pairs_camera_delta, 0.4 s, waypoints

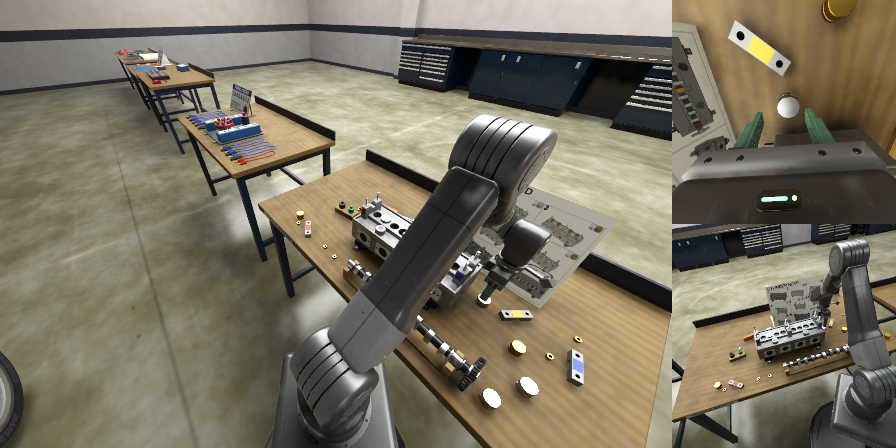R 473 204 738, 0 76 65, -78 41 -48, 59. Base. Camera 703, 0 -75 -66

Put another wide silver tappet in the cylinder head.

position x=-5 y=+28 z=+16 rotation rx=+0.0 ry=-0.1 rz=+0.0
